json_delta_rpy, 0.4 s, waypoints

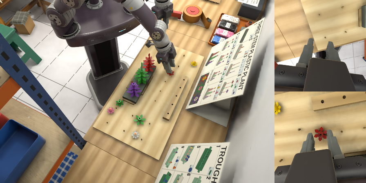R 457 193 55, 30 23 -93, 61 -79 0, 32. L 269 243 133, 14 2 -99, 19 -98 0, 32. Camera 937 -208 873, -46 21 -87, 43 90 -1

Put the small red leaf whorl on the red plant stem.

{"right": {"position": {"x": 4.9, "y": 4.5, "z": -17.7}, "rotation": {"roll": 0.1, "pitch": -0.1, "yaw": 0.0}}, "left": {"position": {"x": 0.2, "y": 0.0, "z": -0.1}}}
